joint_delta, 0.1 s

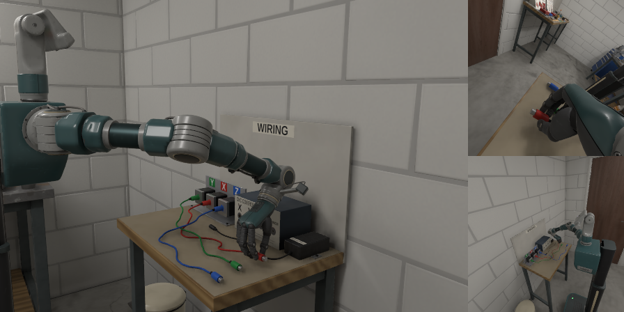R joints 91 56 -119 60 -80 107 5, 444 -497 40, -7 -14 -99, -100 3 6, 11, tips 16 34 124, 22 60 126, 4 60 125, -13 56 122, -28 56 109. Torso joints 718. Base. Camera -240 -1167 459, 66 74 -16, 75 -66 1

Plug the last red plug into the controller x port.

R545513489614460507489489t502521492i499487495m500495498r500498499l500500500 B500500500
